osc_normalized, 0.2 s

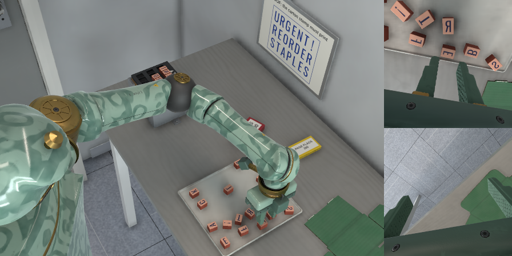R 467 -228 262, 0 0 -100, 0 100 0, 110. L 539 235 62, 0 -1 -100, 85 53 0, 27. Base. Camera 365 -373 1066, -1 66 -75, 100 2 0

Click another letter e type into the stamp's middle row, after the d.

[0.000, 0.000, 0.000, 0.000, 0.000, 0.000, -1.00, -0.007, 0.009, -0.041, 0.000, 0.000, -0.007, 0.51, 0.000, 0.000, 0.000]
